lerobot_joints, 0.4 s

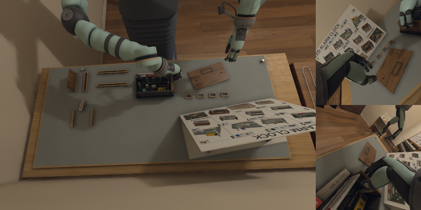R joints 83 23 -67 71 111 -66 -18, 520 94 72, 5 -1 -100, -5 100 -1, 11, tips 12 25 104, 18 49 105, 3 48 106. L joints 87 99 -90 128 73 -53 75, 466 322 135, 0 0 -100, -100 8 0, 21, tips 13 -23 105, 18 -56 106, 3 -56 105. Torso joints 215. Base. Camera 813 46 682, -27 -3 -96, 5 100 -5
{"right_j1.pos": 82.6, "right_j2.pos": 22.6, "right_j3.pos": -67.4, "right_j4.pos": 71.4, "right_j5.pos": 110.9, "right_j6.pos": -65.8, "right_j7.pos": -17.8, "right_grip.pos": 14, "right_thumb_x.pos": 12.2, "right_thumb_y.pos": 25.1, "right_thumb_z.pos": 104.3, "right_index_x.pos": 18.2, "right_index_y.pos": 49.1, "right_index_z.pos": 105.0, "right_middle_x.pos": 2.9, "right_middle_y.pos": 48.5, "right_middle_z.pos": 105.7, "left_j1.pos": 87.4, "left_j2.pos": 99.3, "left_j3.pos": -90.4, "left_j4.pos": 128.4, "left_j5.pos": 72.6, "left_j6.pos": -52.6, "left_j7.pos": 75.3, "left_grip.pos": 26, "left_thumb_x.pos": 12.7, "left_thumb_y.pos": -22.8, "left_thumb_z.pos": 104.5, "left_index_x.pos": 18.1, "left_index_y.pos": -56.1, "left_index_z.pos": 105.8, "left_middle_x.pos": 3.2, "left_middle_y.pos": -55.8, "left_middle_z.pos": 104.9, "t1.pos": 214.7, "forward.pos": 0.0, "left.pos": 0.0, "turn_left.pos": 0.0}

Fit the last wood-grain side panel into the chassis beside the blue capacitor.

{"right_j1.pos": 82.6, "right_j2.pos": 22.6, "right_j3.pos": -67.4, "right_j4.pos": 71.4, "right_j5.pos": 110.9, "right_j6.pos": -65.8, "right_j7.pos": -17.8, "right_grip.pos": 20, "right_thumb_x.pos": 12.3, "right_thumb_y.pos": 24.6, "right_thumb_z.pos": 104.3, "right_index_x.pos": 18.2, "right_index_y.pos": 52.7, "right_index_z.pos": 105.0, "right_middle_x.pos": 3.0, "right_middle_y.pos": 54.0, "right_middle_z.pos": 105.7, "left_j1.pos": 87.4, "left_j2.pos": 99.4, "left_j3.pos": -90.4, "left_j4.pos": 128.4, "left_j5.pos": 72.6, "left_j6.pos": -52.6, "left_j7.pos": 75.3, "left_grip.pos": 25, "left_thumb_x.pos": 12.9, "left_thumb_y.pos": -22.9, "left_thumb_z.pos": 104.5, "left_index_x.pos": 17.8, "left_index_y.pos": -56.8, "left_index_z.pos": 105.7, "left_middle_x.pos": 3.1, "left_middle_y.pos": -55.9, "left_middle_z.pos": 104.8, "t1.pos": 214.7, "forward.pos": 0.1, "left.pos": 0.0, "turn_left.pos": 0.0}
